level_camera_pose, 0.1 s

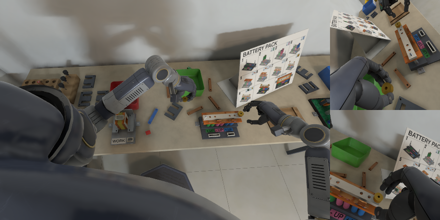R 366 564 273, -26 94 21, -6 -23 97, 34, tips 15 22 124, 23 71 125, 6 71 125, -10 40 66, -21 39 59. L 91 555 352, 0 100 0, -96 0 -28, 18, tips 15 -31 124, 24 -63 125, 6 -64 125, -10 -43 56, -22 -42 51. Base. Head 22 62. Camera 1558, 0 88 47, 100 0 0
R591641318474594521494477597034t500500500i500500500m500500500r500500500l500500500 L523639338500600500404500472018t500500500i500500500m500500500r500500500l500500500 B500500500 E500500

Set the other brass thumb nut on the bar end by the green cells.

R592641318474594521494477597034t500501500i500499500m500499500l500501499 L523639338500600500404500472003t501489497i499505499m501506497l501501500 B499454536
